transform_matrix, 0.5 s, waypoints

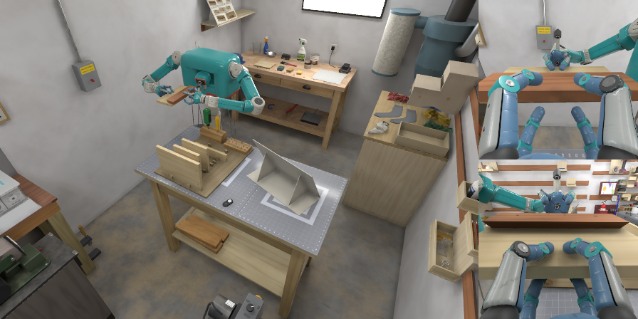R 396 -61 1277, 0 100 0, 70 0 -71, 22, tips 0 -17 122, 17 0 122, 0 18 123, -18 0 123. L 393 80 1304, 0 -100 -2, -70 -2 72, 57, tips 0 35 123, 35 0 123, 0 -36 123, -35 0 123. Base. Camera 1670 1226 2123, -67 -39 -63, -50 86 0
right matrix: 0.710 0.704 0.004 0.396 -0.002 -0.005 1.000 -0.061 0.704 -0.710 -0.002 1.277; gripper: 0.022; thumb: 0.000 -0.017 0.122; index: 0.017 0.000 0.122; middle: 0.000 0.018 0.123; ring: -0.018 0.000 0.123
left matrix: 0.717 -0.697 0.002 0.393 -0.013 -0.017 -1.000 0.080 0.697 0.717 -0.021 1.304; gripper: 0.057; thumb: 0.000 0.035 0.123; index: 0.035 0.000 0.123; middle: 0.000 -0.036 0.123; ring: -0.035 0.000 0.123
base: 0.000 0.000 0.000

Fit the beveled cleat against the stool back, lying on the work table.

right matrix: 0.710 0.704 0.005 0.395 -0.007 0.001 1.000 -0.062 0.704 -0.710 0.006 1.278; gripper: 0.007; thumb: -0.001 0.006 0.107; index: -0.020 0.005 0.090; middle: -0.003 -0.026 0.077; ring: 0.024 0.004 0.079
left matrix: 0.721 -0.692 0.024 0.392 0.004 -0.030 -1.000 0.086 0.693 0.721 -0.019 1.325; gripper: 0.056; middle: 0.000 -0.035 0.123
